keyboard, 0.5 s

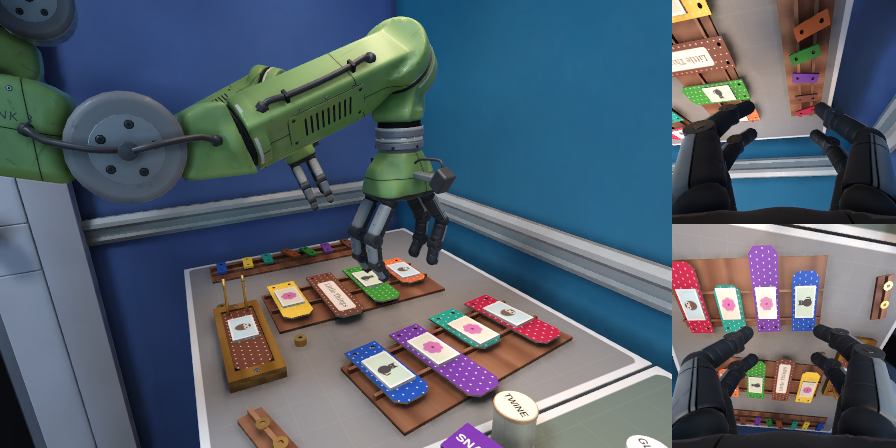R 75 225 517, 0 100 0, -86 0 -51, 66, tips 18 -42 147, 18 41 147, -18 41 147, -18 -41 147. L -53 224 894, 34 94 7, -21 0 98, 66, tips 18 41 147, 18 -41 147, -18 -41 147, -18 41 147. Base. Camera 386, -2 31 95, 100 5 0

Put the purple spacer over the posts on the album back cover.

R> d8 f19 x2 index 0 -1 0 middle 0 -1 0 ring 0 1 0 L> d4 f18 w9 x9 thumb 0 -3 0 index 0 5 -1 middle 0 5 -1 ring 0 -5 -1
